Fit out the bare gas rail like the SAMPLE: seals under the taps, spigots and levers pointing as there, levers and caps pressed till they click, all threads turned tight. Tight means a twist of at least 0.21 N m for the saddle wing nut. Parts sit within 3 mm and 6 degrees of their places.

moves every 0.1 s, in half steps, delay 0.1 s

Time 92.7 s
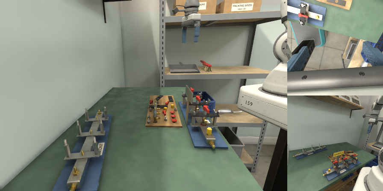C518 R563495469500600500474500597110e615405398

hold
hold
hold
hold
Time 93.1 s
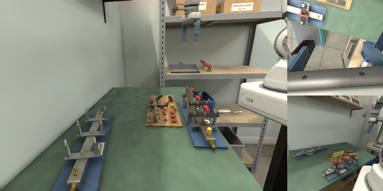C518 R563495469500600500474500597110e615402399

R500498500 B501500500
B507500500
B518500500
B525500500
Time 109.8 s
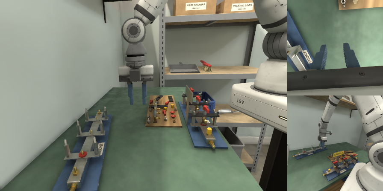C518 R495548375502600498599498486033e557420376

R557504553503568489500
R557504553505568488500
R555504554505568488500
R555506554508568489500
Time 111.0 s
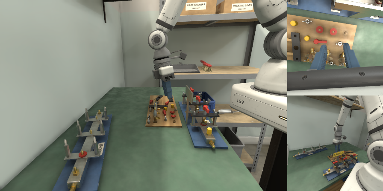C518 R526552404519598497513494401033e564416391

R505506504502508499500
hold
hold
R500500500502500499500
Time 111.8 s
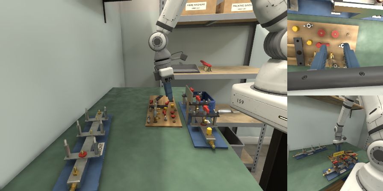C518 R527554405520598497508496400033e563417392

R509530500
R507538501
R509542500
R509544500
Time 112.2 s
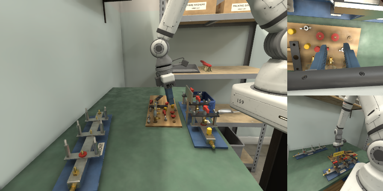C518 R528561404520598497508496400033e559420393

R509544500
R509544500
R508540498
R508534498
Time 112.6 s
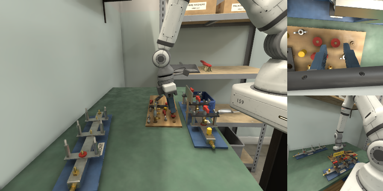C518 R530570404520598497508496400033e553426395

R506524499
R504518500
R502510499
R502506499
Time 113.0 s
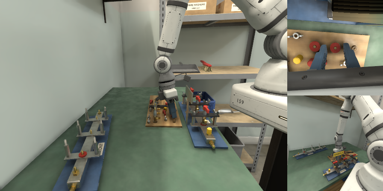C518 R531575404520598497508496400033e549429396

hold
hold
R498500501498500501467
hold
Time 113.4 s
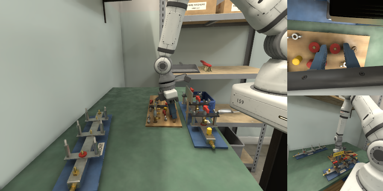C518 R532576404520598497508496400033e549430397

R500500500500500500500
hold
hold
hold
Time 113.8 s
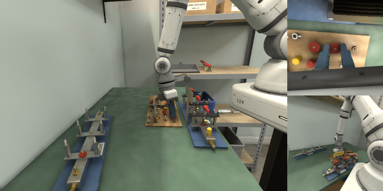C518 R531576404520598497508495400021e549430397

R501484502
R500464500
R502440499
R500424500500498500500
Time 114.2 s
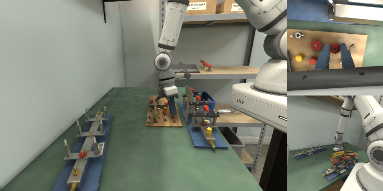C518 R531571404520598497508495400021e551427396

R494412497498492501500
R484412493497480502500
R462434482494458506500
R440458471489440509500
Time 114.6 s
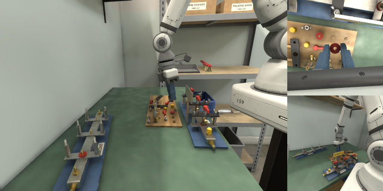C518 R529553403518598498519494402021e564416392

R430474466489432509500
R429478464490430510500
R429482464491428512500
R428484465492430514500
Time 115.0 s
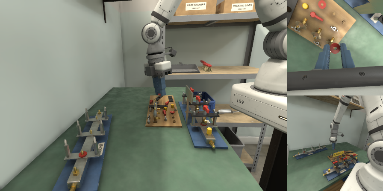C518 R514547395512599498565491424021e565415387

R428486465493430513500
R428486465495430512500
R428488462497428511500
R427492463498428513500
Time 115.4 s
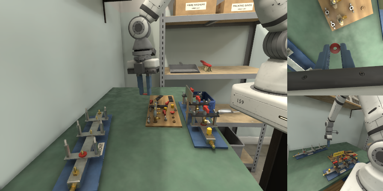C518 R499544388504600498594495467021e561417383

R427494463498428513500
R428496465500430512500
R428500465502430512500
R427504463502430512500
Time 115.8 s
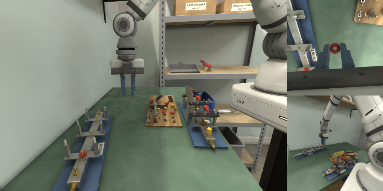C518 R483543380497600498598503520021e556421379

R427508463505428513500
R429514464507428512500
R432522465509430511500
R433530466509430511500
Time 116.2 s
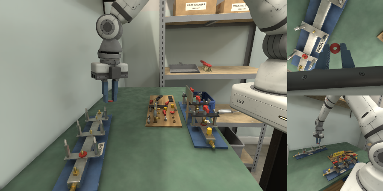C518 R468545372489599499574509567021e548428375

R439540468510428510500
R446550473510430510500
R459554480509436509500
R474552487509446504500
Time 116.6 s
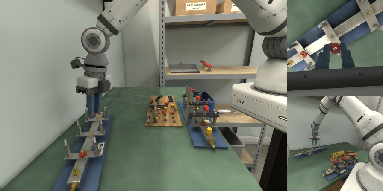C518 R455555366483599499530506595021e540438371

R487544493508456502500
R494536497506466503500
R497526499504478503500
R500516500503486501500
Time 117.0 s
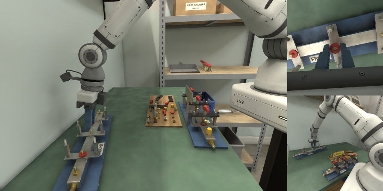C518 R452564365481598499501501600021e535445370

R500508500502492499500
hold
R501500502500498500500
R501500502
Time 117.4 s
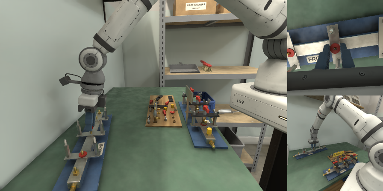C518 R452566365482598499495500600021e534446370

hold
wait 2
R502502499
R502506499
R502506499
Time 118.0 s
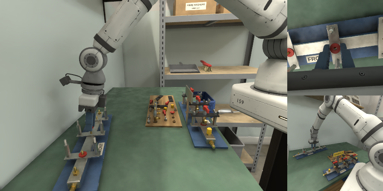C518 R452566365481598499495500600021e534446370

R501506502
R501508502
R500508500
R500508500
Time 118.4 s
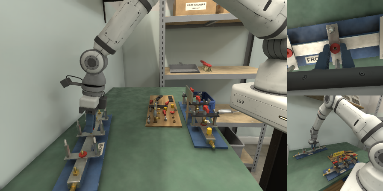C518 R453567365481598499495500600021e533447370

R500508500
R500508500
R500506500
R500506500
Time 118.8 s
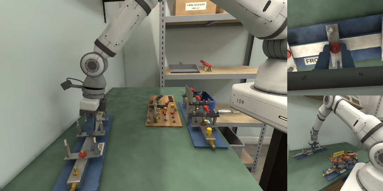C518 R453569365481598499495500600021e532449370

hold
R500502500
R500502500
hold
hold
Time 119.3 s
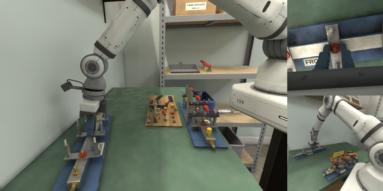C518 R452570365481598499495500600021e532449370

R500502500500500500510
R500502500500500500509
hold
hold
R501490502
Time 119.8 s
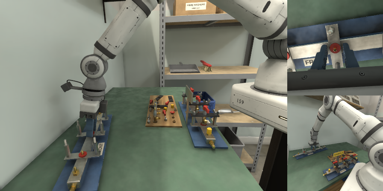C518 R452571365481598499495500600031e532449370

R503476501
R502456499
R500438500
R516434507502492499496
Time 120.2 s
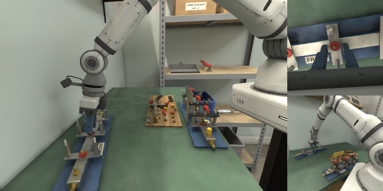C518 R453566365481598499495500600030e534446370

R539442521505478497500
R565460535506466494500
R582480544507458492500
R589494549507454492500
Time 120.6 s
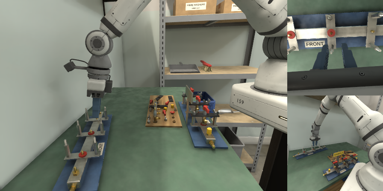C518 R460554369483599499480498598026e541436372

R592500550507452492500
R594504549507452492500
R592506550506452490500
R592508550506452490500
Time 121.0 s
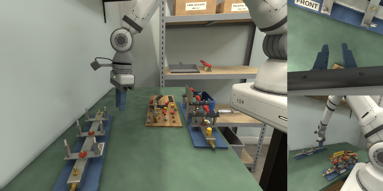C518 R480554379489599499448495585026e550427378

R591508548504452491500
R584510544504456491500
R575512540502460492500
R560514533503466494500
